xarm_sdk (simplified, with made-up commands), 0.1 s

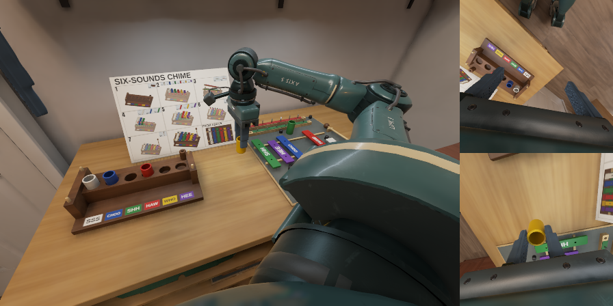R 358 -419 138, -1 0 -100, 87 -49 -1, 30. L 352 -2 369, 0 0 -100, 0 100 0, 110. Base. Head -48 38. Camera 87 -64 442, 52 -59 -62, -75 -67 0
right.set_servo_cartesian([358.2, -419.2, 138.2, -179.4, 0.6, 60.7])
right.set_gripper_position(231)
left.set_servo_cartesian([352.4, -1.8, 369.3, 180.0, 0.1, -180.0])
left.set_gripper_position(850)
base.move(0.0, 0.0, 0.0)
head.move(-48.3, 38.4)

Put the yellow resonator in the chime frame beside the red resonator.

right.set_servo_cartesian([392.6, -373.7, 142.2, -179.5, 0.3, 60.7])
right.set_gripper_position(187)
left.set_servo_cartesian([352.7, -1.5, 369.3, 180.0, 0.0, -180.0])
base.move(-0.3, 0.0, 0.0)
head.move(-48.2, 38.3)
